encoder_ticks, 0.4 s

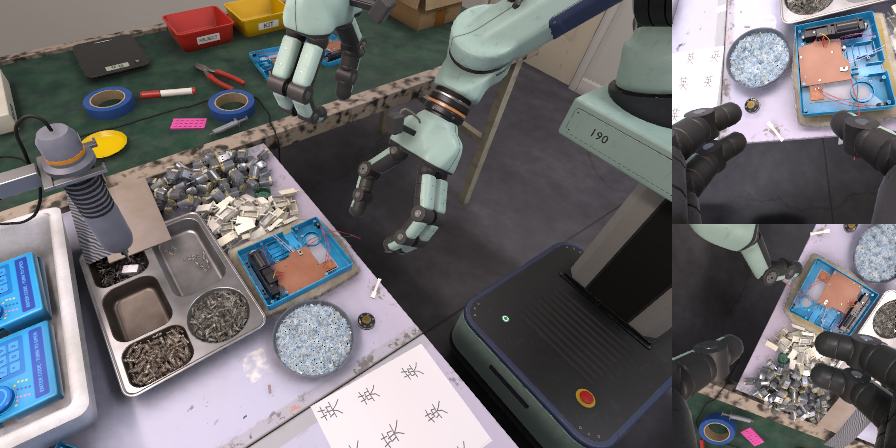R joints 4 35 -4 75 -42 81 -47, 664 -364 267, 0 0 -100, 92 40 0, 61, tips 0 -49 176, 15 34 162, -15 34 162. L joints -64 76 -27 75 -46 42 155, 642 -237 119, 60 13 -79, 0 -99 -17, 79, tips 0 54 176, 15 -48 178, -15 -48 178. Torso joints 504. Camera 932 65 582, -37 -54 -75, -84 54 3
2090,2449,2000,2901,1568,2972,1516,61,0,-49,176,15,34,162,-15,34,162,1323,2915,1740,2897,1527,2525,3813,79,0,54,176,15,-48,178,-15,-48,178,504

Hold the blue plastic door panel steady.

2036,2516,1968,2838,1594,2973,1740,33,0,-31,159,15,24,160,-15,24,160,1273,3082,1671,2715,1503,2583,3876,84,0,54,177,15,-52,178,-15,-52,178,504
